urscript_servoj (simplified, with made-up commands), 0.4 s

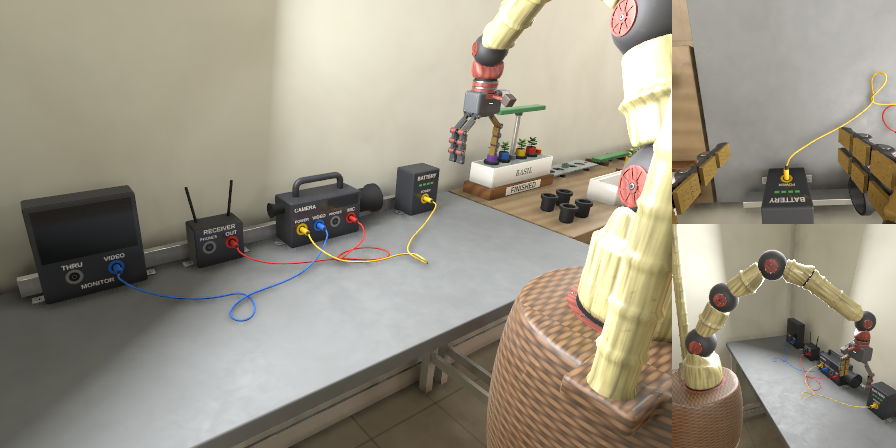R joints 29 28 16 79 0 57 -29, 617 -321 215, 0 0 -100, -1 100 0, 132. Torso joints 286. Base. Camera -187 670 529, 76 -52 -39, -55 -83 2
servoj([0.5010, 0.4933, 0.2790, 1.3703, -0.0033, 0.9916, -0.5111])
rq_move(1)
set_torso([0.286])
set_base([0.000, 0.000, 0.0000])

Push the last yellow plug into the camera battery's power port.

halt
